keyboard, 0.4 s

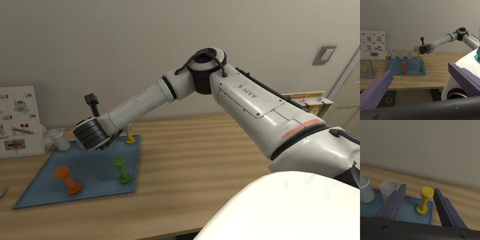R -252 352 470, -21 50 84, 97 0 24, 63. L -253 46 -216, 1 34 94, 97 -25 8, 128. Base. Head -43 36. Camera 1371, 0 59 81, 100 0 0

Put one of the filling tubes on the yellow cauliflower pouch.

R> a65 f16 s18 q2
